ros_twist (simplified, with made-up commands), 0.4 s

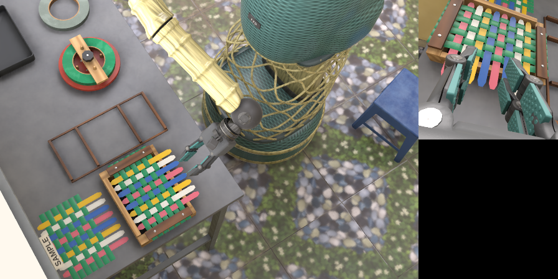R 666 275 115, 76 -6 -65, -8 -100 0, 40. Base. Camera 1064 710 1684, -29 -27 -92, -79 61 7

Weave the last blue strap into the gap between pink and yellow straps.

twist: {linear: {x: -0.033, y: 0.014, z: 0.158}, angular: {x: -0.02, y: -0.17, z: 0.01}}
gripper: {position: 0.112}
cmd_vel: {linear: {x: 0.000, y: 0.000}, angular: {z: 0.000}}
